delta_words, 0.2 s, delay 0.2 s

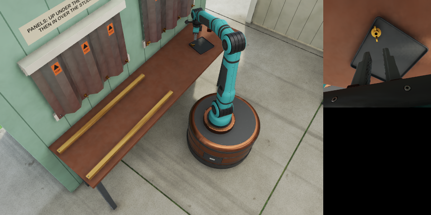R 240 1432 1708, 0 100 -1, 16 1 99, 21. Base. Camera 2289, -2 82 57, 100 3 0

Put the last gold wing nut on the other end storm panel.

R left 3 down 4 away 2 tipaway 0 B500500500
